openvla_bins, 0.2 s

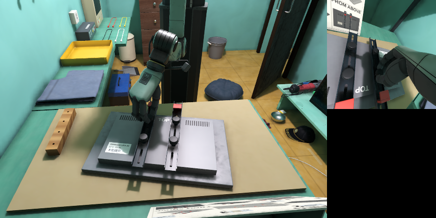R -54 23 755, 2 78 62, -64 49 -59, 18, tips 18 37 148, 31 75 149, 8 74 149, -14 51 68. Base. Camera 595, -1 -78 -62

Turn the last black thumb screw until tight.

128 128 128 130 171 164 7 129 129 127 128 128 128 128 128 128 128 128 128 128 128 128
